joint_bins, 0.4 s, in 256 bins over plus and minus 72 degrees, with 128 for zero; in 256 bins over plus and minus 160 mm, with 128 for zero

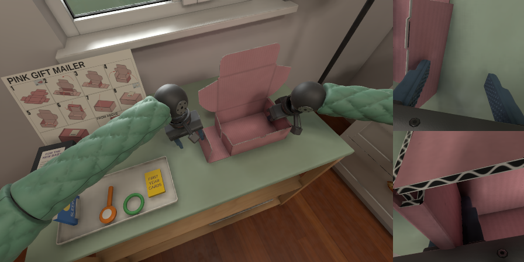R joints 92 47 -96 103 69 -71 56, 873 -215 23, 43 3 -90, -7 100 -1, 9. L joints 94 40 -93 96 98 -81 60, 827 131 60, 2 -17 -98, -8 98 -17, 69. Torso joints 452. Base. Camera 482 161 579, 59 -9 -80, -23 -97 -6

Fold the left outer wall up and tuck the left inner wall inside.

128 128 128 128 128 128 128 15 128 128 128 128 128 128 128 161 128 128 128 128
